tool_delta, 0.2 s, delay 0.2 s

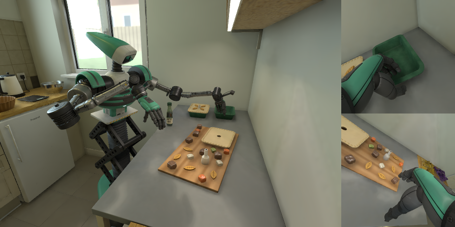R -83 352 775, 0 100 -1, 82 0 -57, 96, tips 15 -12 123, 21 106 124, 4 106 125, -13 107 122, -28 104 102. L 417 482 1247, 28 96 -8, -29 0 -96, 38, tips 15 -21 124, 21 -74 125, 4 -74 125, -12 -74 122, -28 -76 109. Base. Camera 540, 0 36 93, 100 0 0

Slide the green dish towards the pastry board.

R500500500t500500500i500500500m500500500r500500500l500500500 L498500507500500500501t500500500i500500501m500500500r500500500l500501500 B500500500
